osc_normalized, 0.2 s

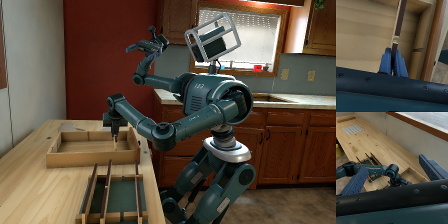R 366 -99 1260, 70 63 -33, 71 -66 24, 110. L 469 -109 873, -4 -49 -87, -100 7 0, 7. Base. Camera 612 1033 1250, -33 -92 -22, -94 33 6

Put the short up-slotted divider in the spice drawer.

[0.000, 0.000, 0.000, 0.000, 0.000, 0.000, -1.00, -0.001, -0.001, -0.117, 0.000, 0.000, 0.000, 1.00, 0.000, 0.000, 0.000]
